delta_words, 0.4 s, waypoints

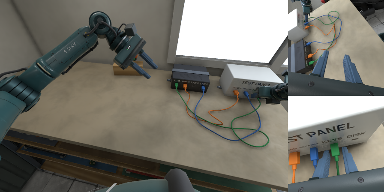R 569 441 485, 14 76 64, 98 0 -22, 28. L 23 244 404, 74 66 -15, -57 50 -65, 34. Base. Head 13 42. Camera 485, 0 67 74, 100 0 0

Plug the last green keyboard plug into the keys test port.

R left 7 up 37 near 32 open 12 L right 0 tipaway 0
